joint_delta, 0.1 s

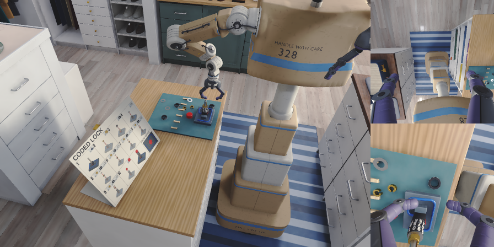R joints 1 72 -124 125 48 -45 -32, -69 -376 82, 0 0 -100, -11 99 0, 48, tips 0 -32 130, 0 32 131. L joints 155 -14 -146 64 -43 85 -97, 396 82 616, 1 0 -100, 0 -100 0, 126, tips 0 75 146, 0 -74 147. Torso joints 736. Base. Camera 1119 -258 1062, -69 -16 -70, -22 98 -1

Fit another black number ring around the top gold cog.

R482439514410474508620501t500500500i500501500 L500500500500500499500500 B500500500
